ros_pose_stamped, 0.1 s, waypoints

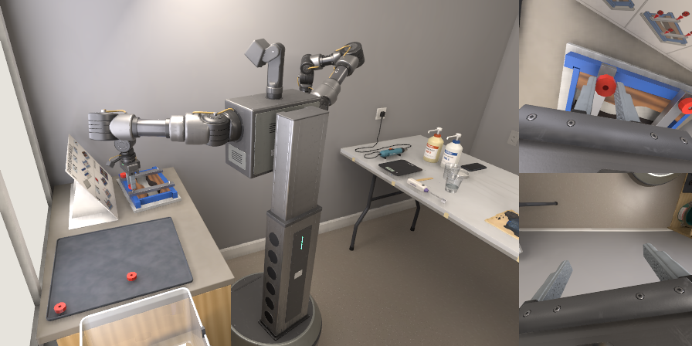R 365 -505 299, 0 0 -100, 0 100 0, 110. L 465 463 102, 1 0 -100, 100 1 1, 29. Base. Camera -939 873 869, 69 -57 -45, -62 -78 4
right_pose: {position: {x: 0.3647, y: -0.5047, z: 0.2992}, orientation: {x: 0.000, y: -1.000, z: 0.000, w: 0.000}}
right_gripper: {position: 0.1100}
left_pose: {position: {x: 0.4646, y: 0.4625, z: 0.1021}, orientation: {x: 0.704, y: 0.711, z: 0.002, w: 0.003}}
left_gripper: {position: 0.0288}
base: {forward: 0.0000, left: 0.0000, turn_left: 0.000}

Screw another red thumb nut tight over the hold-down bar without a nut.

right_pose: {position: {x: 0.3644, y: -0.5043, z: 0.3001}, orientation: {x: 0.000, y: -1.000, z: 0.000, w: 0.000}}
left_pose: {position: {x: 0.4655, y: 0.4621, z: 0.0946}, orientation: {x: 0.698, y: 0.716, z: 0.003, w: 0.000}}
left_gripper: {position: 0.0000}
base: {forward: 0.0005, left: 0.0000, turn_left: 0.000}
